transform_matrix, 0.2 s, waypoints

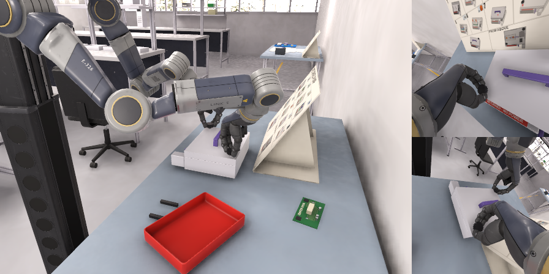R 528 -89 87, 0 0 -100, -47 89 0, 17, tips 17 30 124, 24 62 125, 6 62 125, -10 41 57, -22 41 51. L 453 109 87, 0 -1 -100, -83 -55 0, 18, tips 15 -30 124, 23 -64 125, 6 -63 125, -10 -43 56, -22 -41 51. Base. Camera 501 -794 447, -6 91 -42, 100 7 1
right matrix: -0.885 -0.465 0.005 0.528 -0.465 0.885 0.003 -0.089 -0.006 0.001 -1.000 0.087; gripper: 0.017; thumb: 0.017 0.030 0.124; index: 0.024 0.062 0.125; middle: 0.006 0.062 0.125; ring: -0.010 0.041 0.057; little: -0.022 0.041 0.051
left matrix: 0.554 -0.832 0.004 0.453 -0.832 -0.554 -0.007 0.109 0.008 0.001 -1.000 0.087; gripper: 0.018; thumb: 0.015 -0.030 0.124; index: 0.023 -0.064 0.125; middle: 0.006 -0.063 0.125; ring: -0.010 -0.043 0.056; little: -0.022 -0.041 0.051
base: 0.000 0.000 0.000

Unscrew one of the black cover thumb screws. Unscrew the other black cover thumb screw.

right matrix: -0.791 -0.612 0.000 0.530 -0.612 0.791 0.002 -0.089 -0.001 0.002 -1.000 0.087; gripper: 0.004; thumb: 0.017 0.031 0.124; index: 0.024 0.061 0.125; middle: 0.006 0.061 0.125; ring: -0.010 0.041 0.058; little: -0.022 0.041 0.052
left matrix: 0.690 -0.724 0.001 0.455 -0.724 -0.690 0.003 0.110 -0.002 -0.003 -1.000 0.087; gripper: 0.004; thumb: 0.015 -0.031 0.124; index: 0.023 -0.063 0.125; middle: 0.006 -0.062 0.125; ring: -0.010 -0.042 0.056; little: -0.022 -0.040 0.052
